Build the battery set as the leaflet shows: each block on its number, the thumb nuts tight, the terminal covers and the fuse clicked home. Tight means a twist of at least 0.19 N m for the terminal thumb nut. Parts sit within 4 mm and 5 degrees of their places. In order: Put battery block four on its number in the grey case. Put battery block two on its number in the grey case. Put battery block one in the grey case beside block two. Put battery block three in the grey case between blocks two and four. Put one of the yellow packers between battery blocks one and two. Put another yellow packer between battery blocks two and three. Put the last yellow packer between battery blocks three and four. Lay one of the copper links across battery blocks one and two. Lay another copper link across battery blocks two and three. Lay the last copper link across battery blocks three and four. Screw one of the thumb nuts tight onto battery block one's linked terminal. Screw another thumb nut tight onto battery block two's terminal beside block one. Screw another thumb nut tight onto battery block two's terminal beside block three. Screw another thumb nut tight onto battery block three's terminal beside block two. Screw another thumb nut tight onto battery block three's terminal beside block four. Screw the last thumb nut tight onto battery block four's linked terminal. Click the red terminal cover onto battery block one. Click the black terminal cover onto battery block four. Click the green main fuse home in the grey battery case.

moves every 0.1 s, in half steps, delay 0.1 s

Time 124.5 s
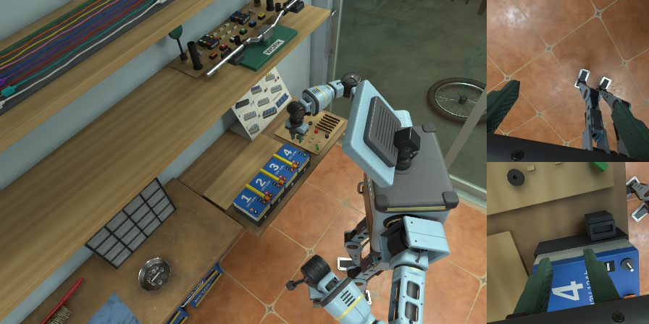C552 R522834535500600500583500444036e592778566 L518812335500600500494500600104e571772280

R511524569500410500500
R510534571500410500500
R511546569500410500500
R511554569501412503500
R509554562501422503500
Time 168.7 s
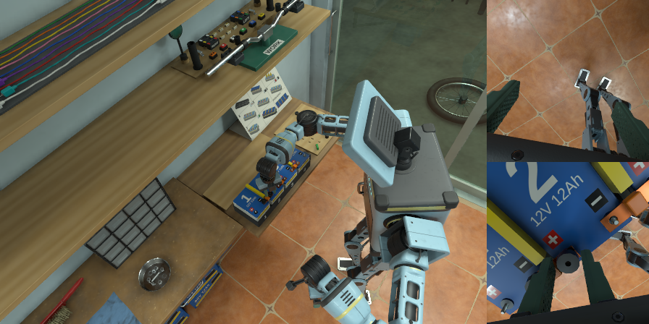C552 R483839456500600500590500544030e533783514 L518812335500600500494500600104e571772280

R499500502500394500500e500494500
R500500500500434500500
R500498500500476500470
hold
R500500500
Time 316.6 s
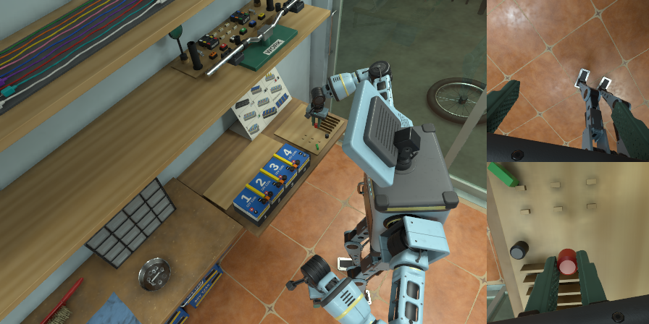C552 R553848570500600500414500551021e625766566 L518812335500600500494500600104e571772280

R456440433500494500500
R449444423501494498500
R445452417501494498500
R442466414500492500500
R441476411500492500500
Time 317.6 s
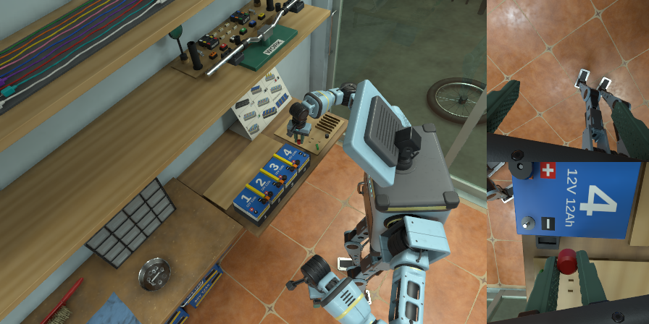C552 R523831525500600500408500540021e590791564 L518812335500600500494500600104e572772280

R440500409499494502500e405520453
R439500406499494502500e406502451
R440498409500492500500e411488449
R442500409500492500500e416490440
R440498409499494502500e421494433
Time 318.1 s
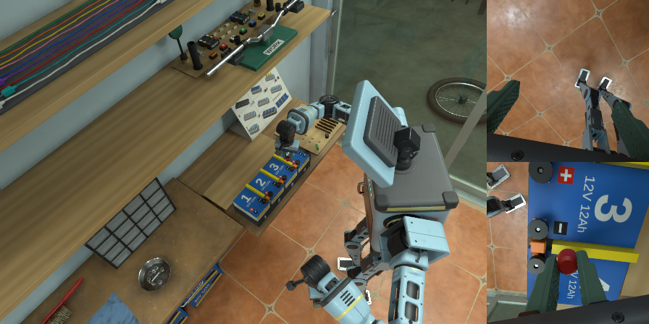C552 R506831499501600500406500534021e563796551 L518812335500600500494500600104e571772280

R441502407500494500500e425486431
R440500409500492500500e431482426
R440496409499492502500e435486420
R440500409499494502500
R440502409499494502500
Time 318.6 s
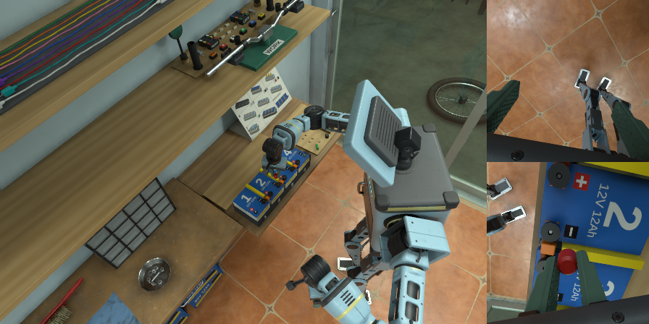C552 R490831474501600500404501528021e543792531 L518812335500600500494500600104e571772280

R438498408499492502500
R440498409499492502500
R441500407499494502500
R443500412501494503500
R444502419501494503500
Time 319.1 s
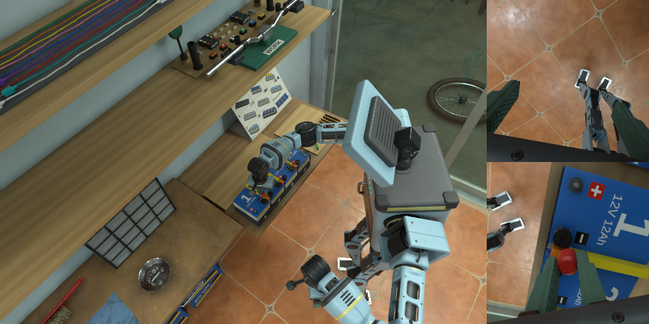C552 R473832449501600500402501522021e530789502 L518812335500600500494500600104e571772280

R454508434499494502500
R466518450
R479516472499498502500
R491508490
hold
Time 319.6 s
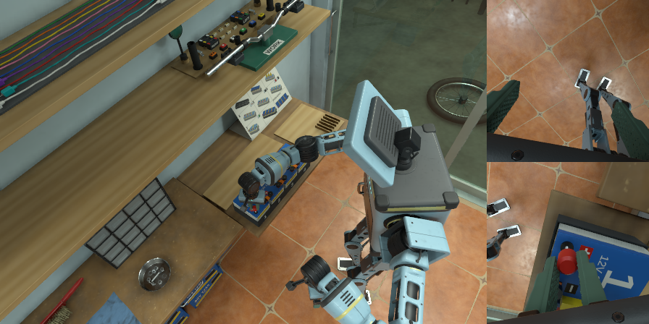C552 R464834435500600500402500518021e528785477 L518812335500600500494500600104e571772280

hold
hold
hold
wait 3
R502510501
R503520499
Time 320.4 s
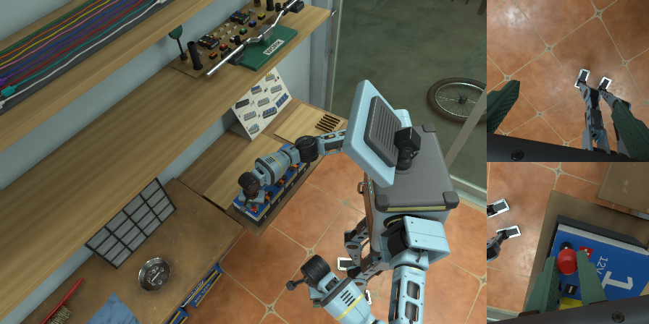C552 R464834435500600500402500518021e528785477 L518812335500600500494500600104e571772280

R503522499
R500516500
R500510500
R500504500
hold
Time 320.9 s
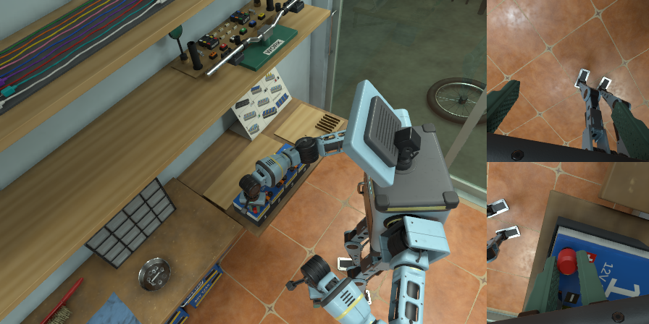C552 R464839435500600500402500518021e528788477 L518812335500600500494500600104e571772280

hold
R500510500
R500520500
R500522500
R500524500e501504498
Re500504500
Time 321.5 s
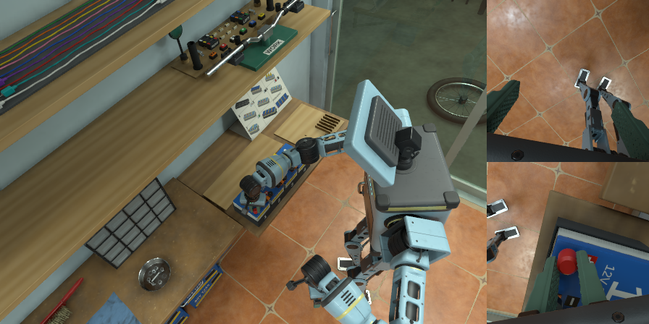C552 R464841435499600500402499518021e529788477 L518812335500600500494500600104e572772280

R500524500
hold
hold
R498510499
R498500499
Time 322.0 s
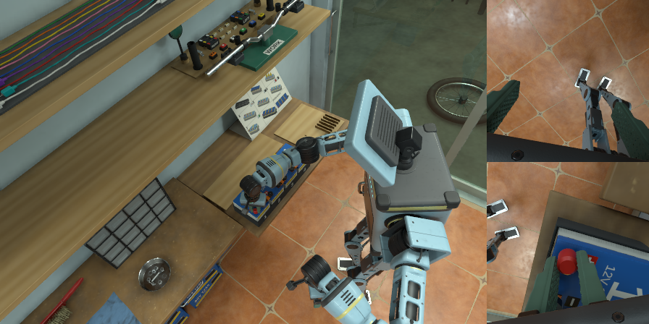C552 R464841435499600500402499518021e529788477 L519813335500600500494500600104e571772280

R498498499
hold
R498496499
hold
R498496499500500500510
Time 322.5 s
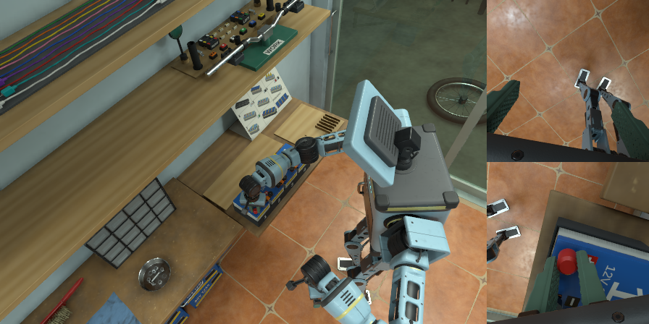C552 R464841435500600500402500518021e528788477 L518812335499600500494500600104e572772280

hold
hold
hold
R502500501
R502478501
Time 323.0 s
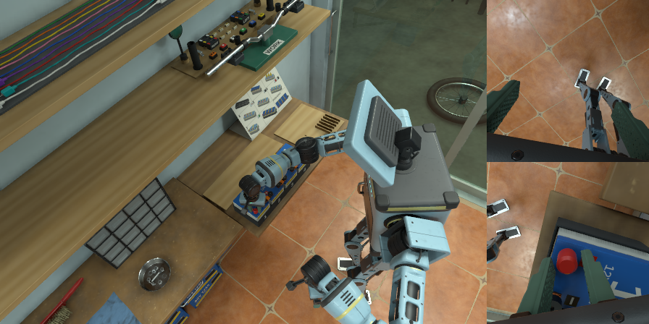C552 R464840435500600500402500518031e529787477 L518812335500600500494500600104e572772280

R506458507500500500503
R523460529
R540476551500498500500
R553490567
R562496575501496498500e518518615
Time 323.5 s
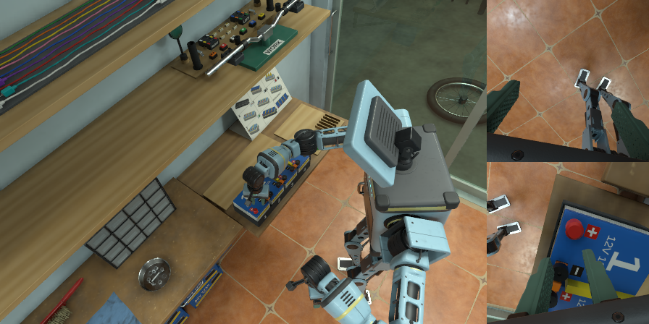C552 R470832442499600500401499517034e528787489 L518812335500600500494500600104e572772280

R569502580
R570502582501496498500
R568502582
R569502586499498497500
R569502584499496497500
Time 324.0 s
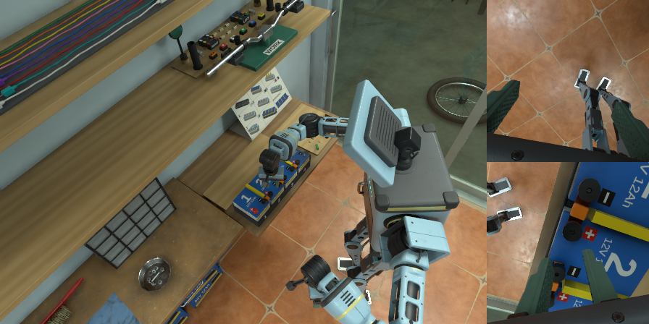C552 R488831464499600500401499514034e536792518 L518812335500600500494500600104e572772280

R569502584e559502589
R570504582501496498500
R568502582
R569504584501496498500
R568502584
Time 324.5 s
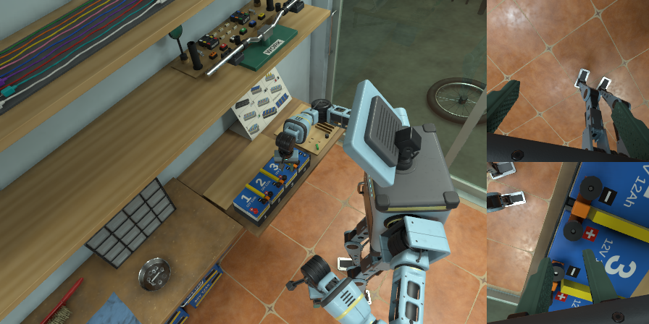C552 R507832487499600500401499511034e553793542 L518812335500600500494500600104e572772280

R566502581499498497500
R568500582499496497500
R568500582
R566500581500498500500
R565502580500498500500
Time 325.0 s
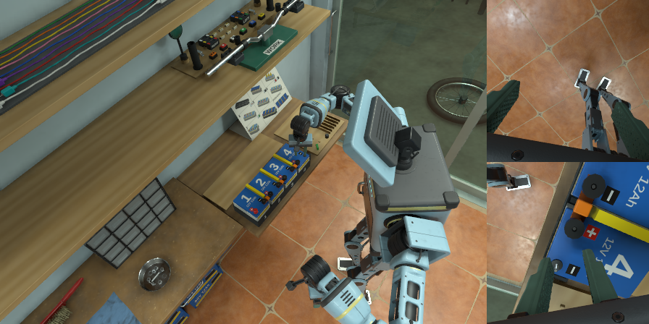C552 R526832509500600500400500508034e578790560 L518812335500600500494500600104e572772280

R566502581501496498500
R566502581
R566504581498498499500
R566510581498496499500
R565520578500496500500
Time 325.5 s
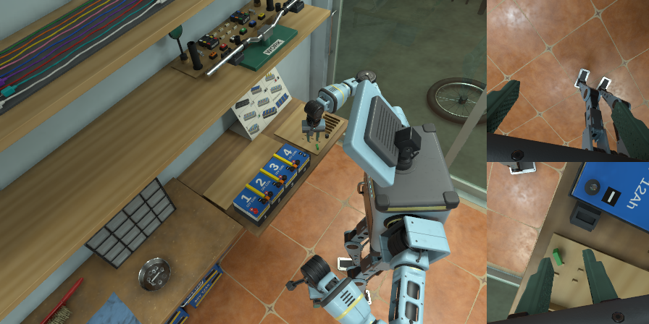C552 R544832532500600500400500505034e609779568 L518812335500600500494500600104e572772280

R562530577e591456487
R561540574500498500500e580466483
R558550571
R554560565500498500500
R545558555
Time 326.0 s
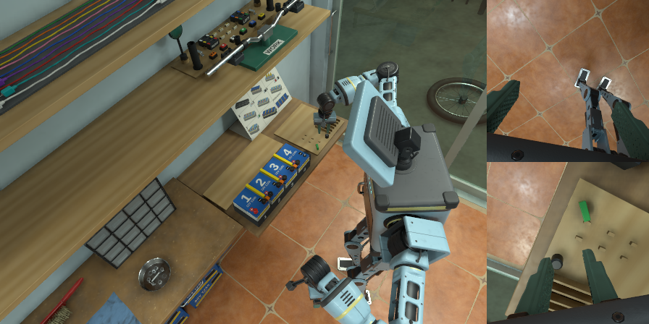C552 R561843552500600500400500502034e633767564 L518812335500600500494500600104e571772280

R533550541
R520534525500498500500
R508516512
hold
hold
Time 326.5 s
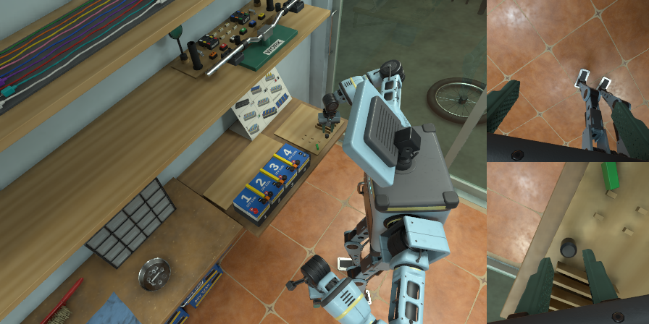C552 R568853560500600500400500500034e637764563 L518812335500600500494500600104e571772280

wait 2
R500512500500518500500
R500524500500534500500
R499532502501536498500
R497534501501528498500
R498532499500516500500
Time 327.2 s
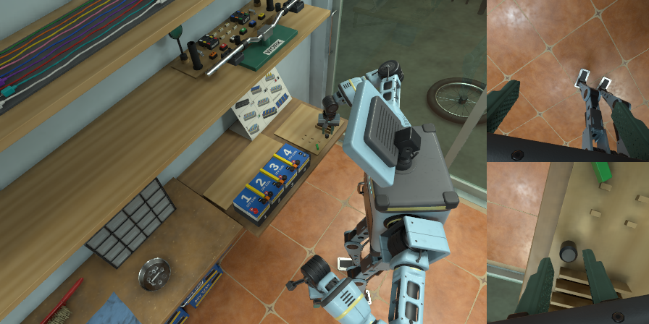C552 R568857560500600500402500520034e635765564 L518812335500600500494500600104e571772280

R500526500
R500514500
R500504500500500500466
hold
hold
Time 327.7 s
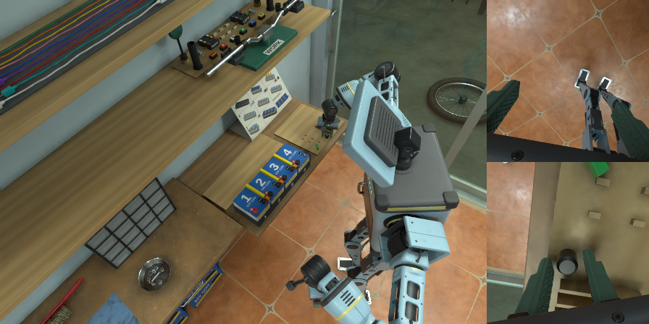C552 R568862560500600500404500527034e632767565 L518812335500600500494500600104e571772280

hold
hold
hold
R500496500
R500478500
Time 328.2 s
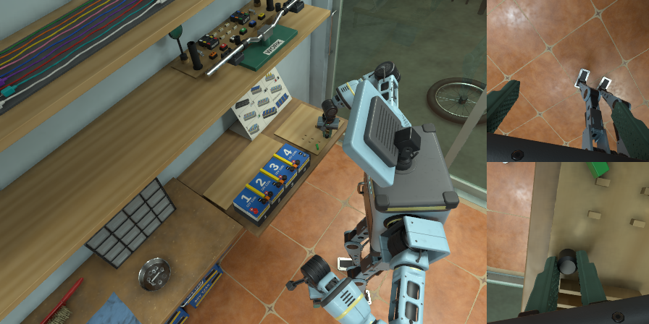C552 R568862560500600500404500527021e632767565 L518812335500600500494500600104e571772280

R500458500
R500450500e523490492
R502454501e523494492
R500472500
R500490500
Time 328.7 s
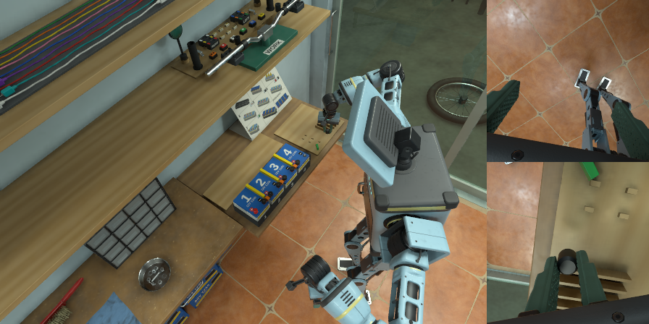C552 R568852560500600500404500527021e637765563 L518812335500600500494500600104e571772280

hold
hold
R490486487500496500500
R479468472500490500500
R466454456500484500500
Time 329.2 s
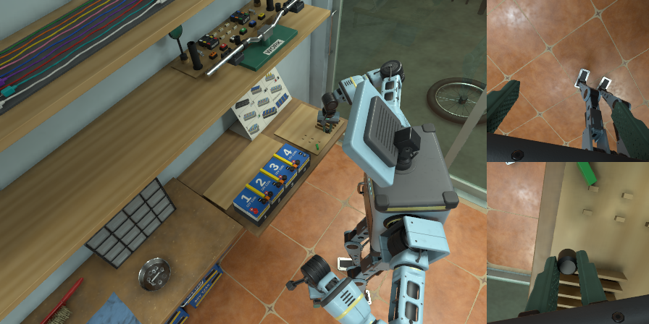C552 R566849558500600500403500525021e637764563 L518812335500600500494500600104e571772280

R456448443500478500500
R449452434500474500500
R447460429500474500500
R444472425500474500500
R443482423500472500500
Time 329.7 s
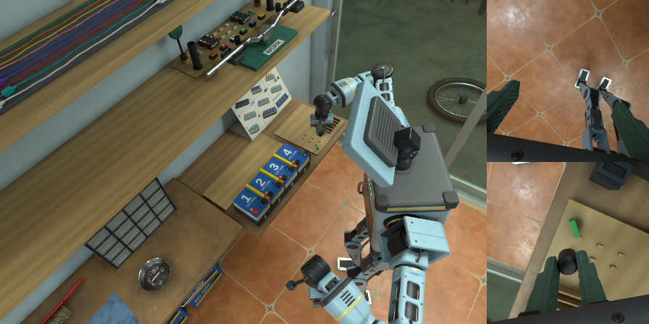C552 R553837541500600500400500503021e627770566 L518812335500600500494500600104e571772280

R441492422500470500500
R439496421500470500500
R440500424500472500500
R443500427499474502500e400538481
R455500441499478502500
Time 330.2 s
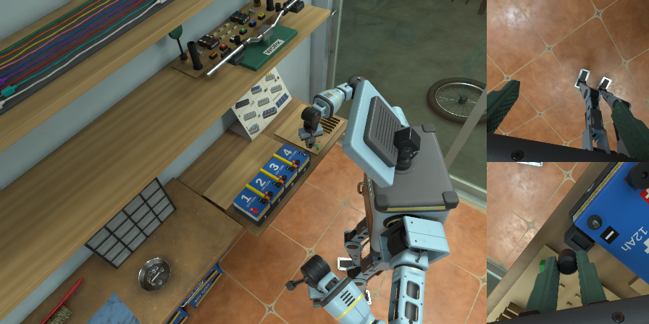C552 R537835520501600500403500476021e600784567 L518812335500600500494500600104e571772280

R469498459500484500500
R487502478500492500500
R496500494
hold
hold
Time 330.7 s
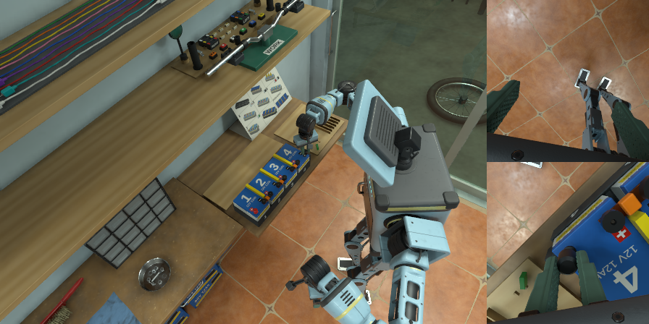C552 R531835512500600500406500467021e588788564 L518812335500600500494500600104e571772280

R496508505
R493514506
R494516504
R497516501
R500510500
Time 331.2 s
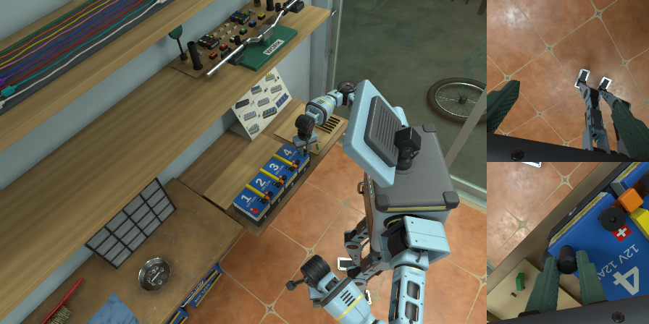C552 R530838513500600500406500467021e588789564 L518812335500600500494500600104e571772280

hold
hold
R500510500
R500520500
R500522500
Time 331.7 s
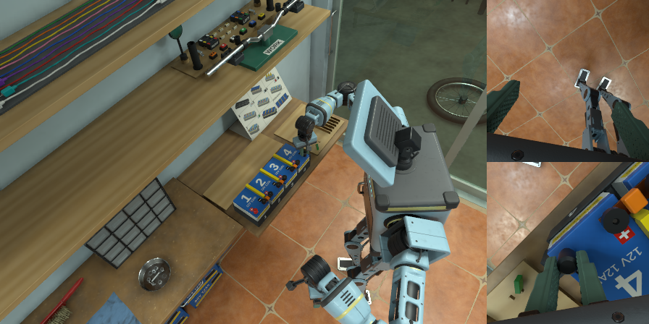C552 R530840513500600500406500467021e588789564 L518812335500600500494500600104e572772280

R498524499
hold
hold
hold
hold
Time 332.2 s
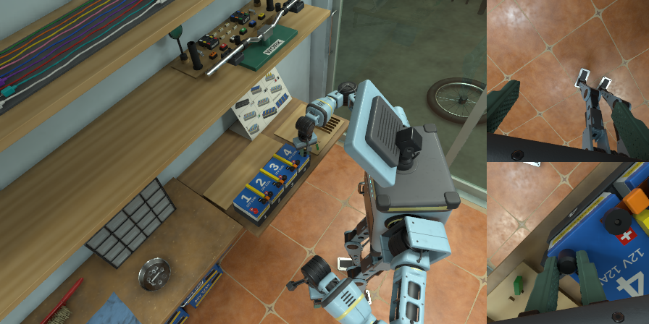C552 R530840513500600500406500467021e588790564 L518813335500600500494500600104e571772280

R498518499
R498510499
R498504499
R498498499
R498496499
hold
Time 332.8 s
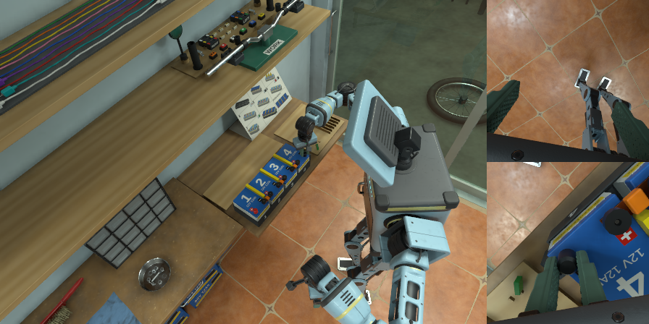C552 R530840513500600500406500467021e588790564 L518812335500600500494500600104e571772280

hold
hold
R498496499500500500510
hold
hold
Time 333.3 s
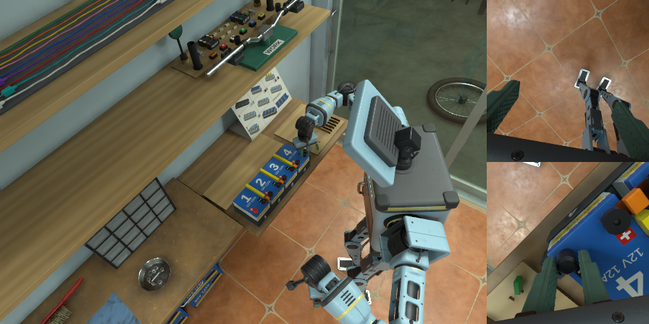C552 R530840513499600500406499467031e588790564 L518812335499600500494500600104e572772280

hold
R502498501
R502478501500498500500
R506460507500492500511
R521460528500464500500
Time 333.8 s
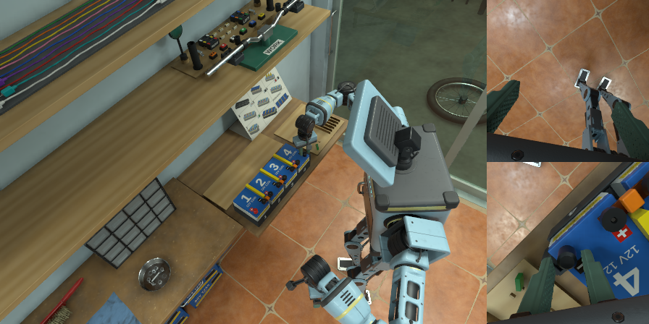C552 R530836514500600500406500466031e588789564 L518812335500600500494500600104e572772280

R536474549500434500500
R546492562500420500500
R550510563500416500500
R549530561500418500500
R545548559500418500500
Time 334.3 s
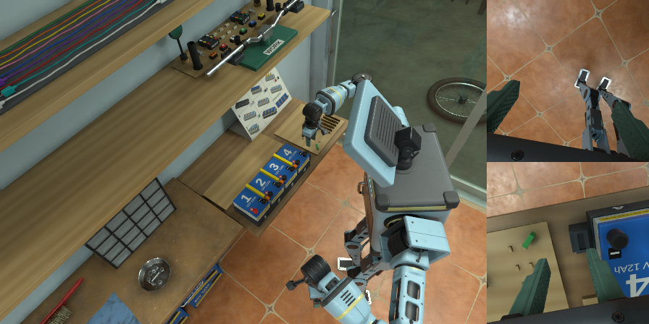C552 R541833528499600500446500416042e604781568 L518812335500600500494500600104e572772280

R540564555500424500500
R538572550500432500500
R528562537500452500500
R516544524500470500500
R507524509500484500500
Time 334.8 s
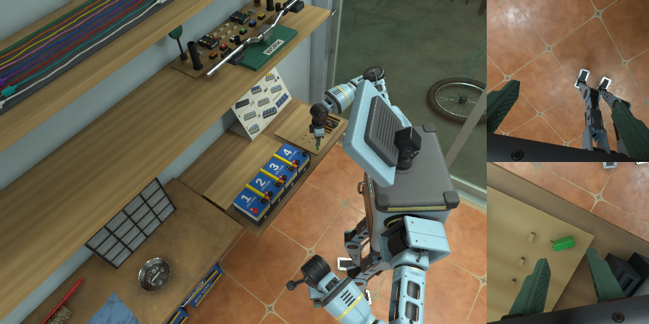C552 R551850541500600500502500400042e619774568 L518812335500600500494500600104e572772280

R503508503
hold
hold
R496522498
R494544498
R496548500
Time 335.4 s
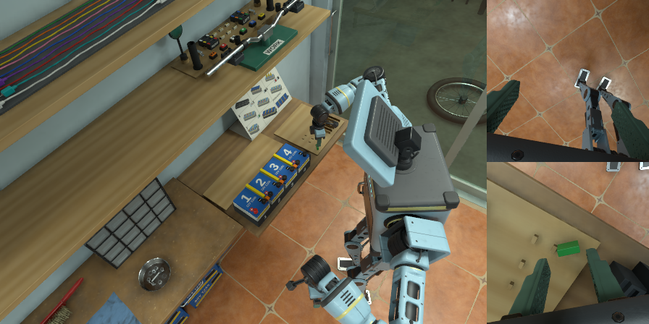C552 R551853541500600500506500400042e619774568 L518812335499600500494500600104e572772280

R498538499
R500522500
hold
hold
R500500500500500500460
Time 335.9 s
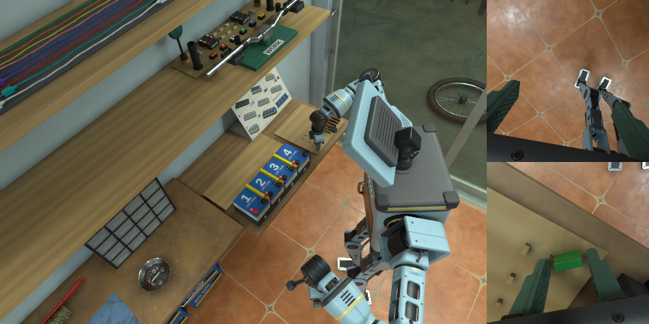C552 R551862541500600500506500400042e616777568 L518812335500600500494500600104e571772280

R500500500500500500460
R500500500500500500465
hold
R500496500
R500476500
